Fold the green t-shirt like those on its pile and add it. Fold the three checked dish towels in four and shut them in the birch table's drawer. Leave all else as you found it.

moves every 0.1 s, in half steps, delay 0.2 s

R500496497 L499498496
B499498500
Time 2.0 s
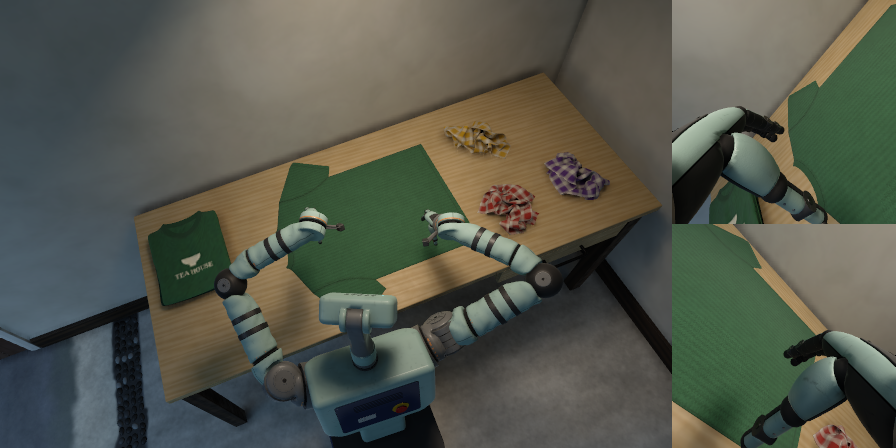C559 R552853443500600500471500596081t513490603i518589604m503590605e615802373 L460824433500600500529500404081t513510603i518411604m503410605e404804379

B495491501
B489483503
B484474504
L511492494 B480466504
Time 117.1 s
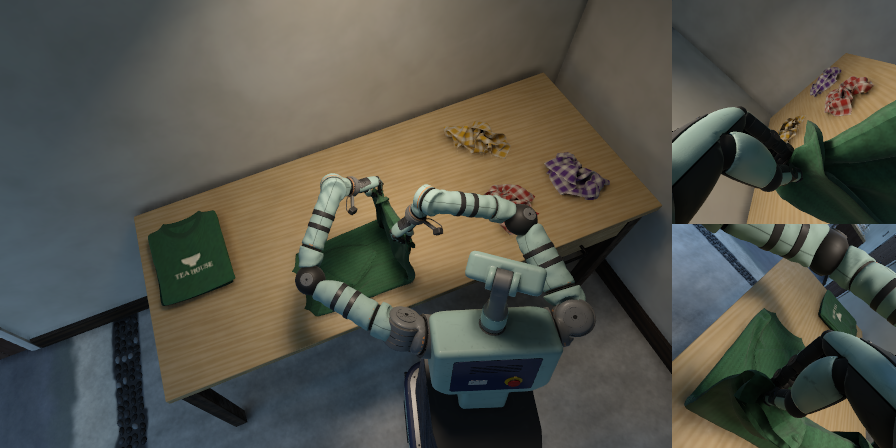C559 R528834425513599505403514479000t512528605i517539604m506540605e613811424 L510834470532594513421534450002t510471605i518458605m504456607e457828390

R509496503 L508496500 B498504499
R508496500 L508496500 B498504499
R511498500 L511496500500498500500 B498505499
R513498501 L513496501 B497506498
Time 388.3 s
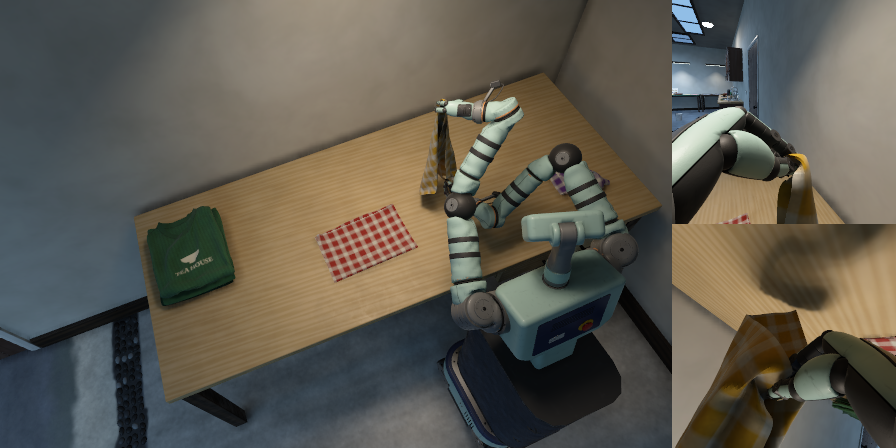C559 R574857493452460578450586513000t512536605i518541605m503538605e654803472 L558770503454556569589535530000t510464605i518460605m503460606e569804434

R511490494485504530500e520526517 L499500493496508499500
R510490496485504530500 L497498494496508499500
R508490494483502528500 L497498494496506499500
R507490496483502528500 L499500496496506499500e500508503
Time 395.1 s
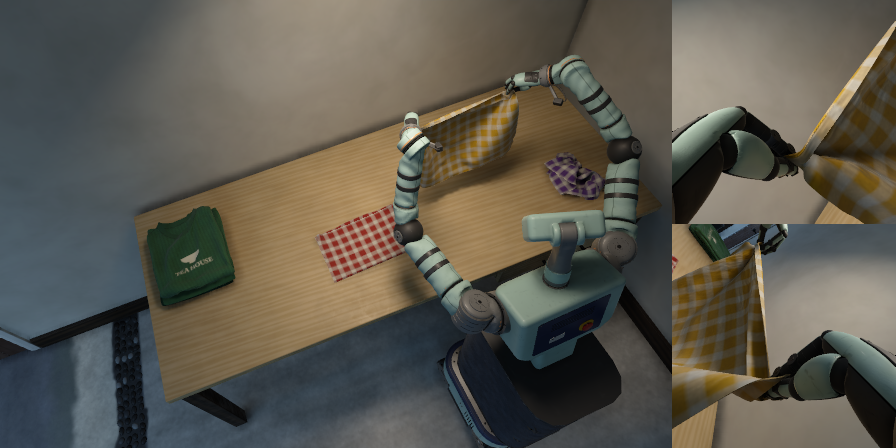C559 R620793536471588538407466509000t513536605i519541605m504539605e696802475 L538793502500591542500542409000t509464605i518461604m503459606e532826427

hold
hold
hold
hold
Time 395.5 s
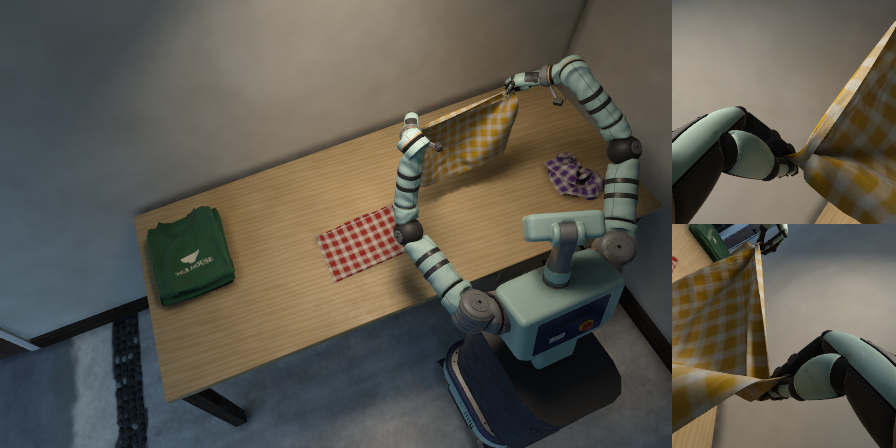C559 R620793536471588538407466509000t513536605i519541605m504539605e696802475 L538793502500591542500542409000t509464605i518461604m503459606e532826427

hold
hold
hold
hold
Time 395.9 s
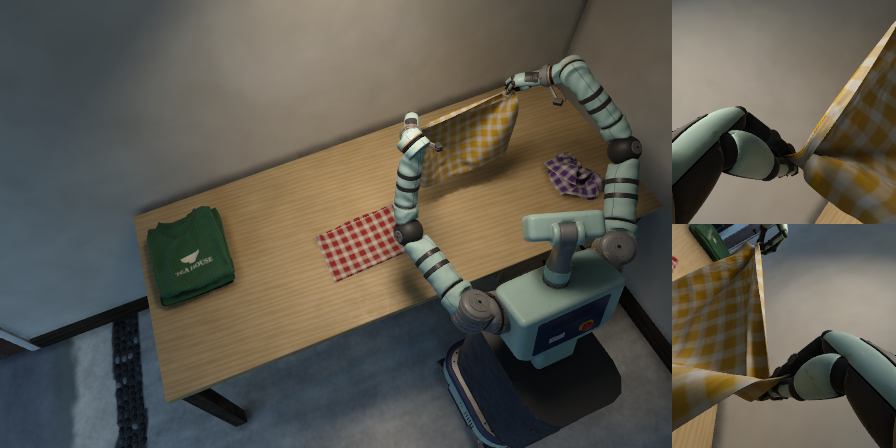C559 R620793536471588538407466509000t513536605i519541605m504539605e696802475 L538793502500591542500542409000t509464605i518461604m503459606e532826427

hold
hold
hold
hold
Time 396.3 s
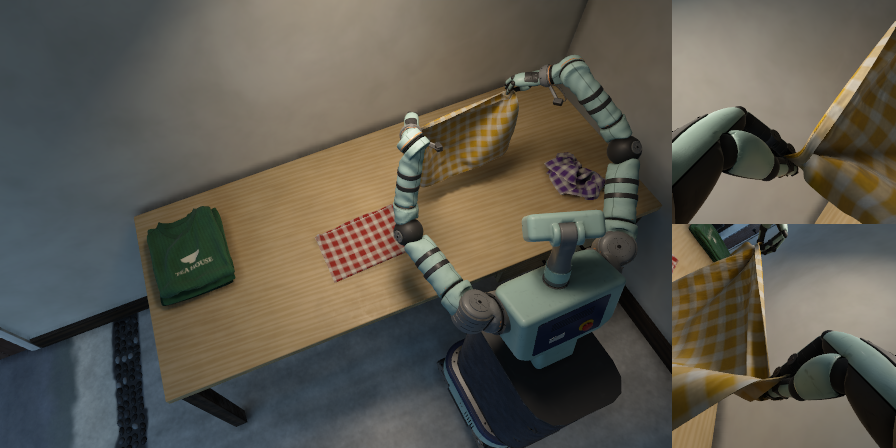C559 R620793536471588538407466509000t513536605i519541605m504539605e696802475 L538793502500591542500542409000t509464605i518461604m503459606e532826427

hold
hold
hold
hold
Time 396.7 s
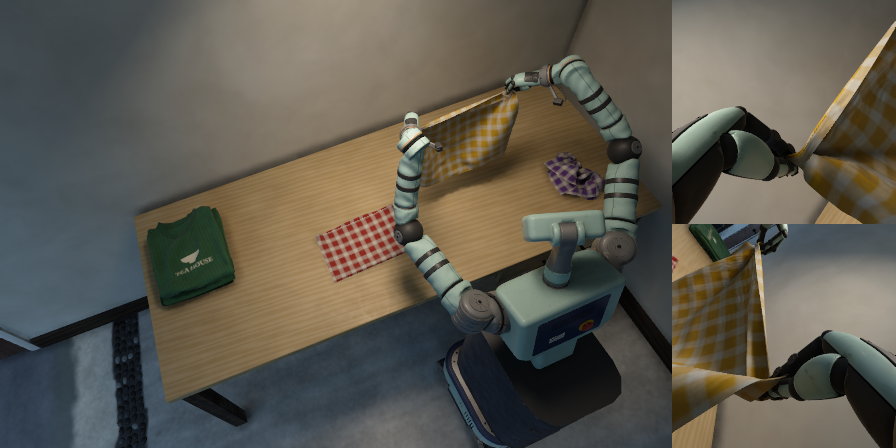C559 R620793536471588538407466509000t513536605i519541605m504539605e696802475 L538793502500591542500542409000t509464605i518461604m503459606e532826427

hold
hold
hold
hold
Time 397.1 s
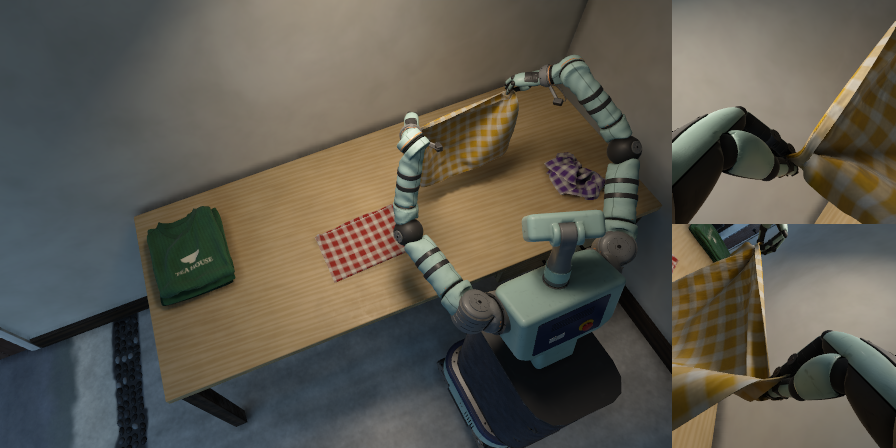C559 R620793536471588538407466509000t513536605i519541605m504539605e696802475 L538793502500591542500542409000t509463605i518461604m503459606e532826427

hold
hold
hold
hold
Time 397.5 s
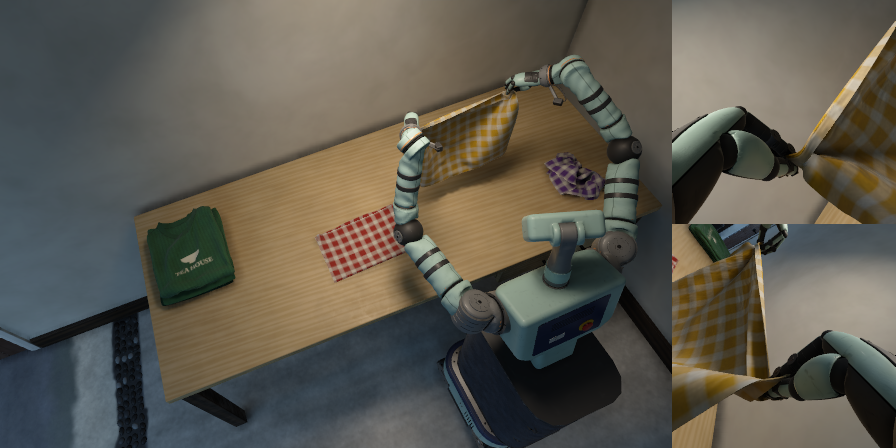C559 R620793536471588538407466509000t513536605i519541605m504539605e696802475 L538793502500591542501542409000t509464605i518461604m503459606e532826427

hold
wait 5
R492500523506504500500 L490500521503502500500
R482504547510510499500 L482504547506502500500
R478510548511512497500 L479510550507500499500
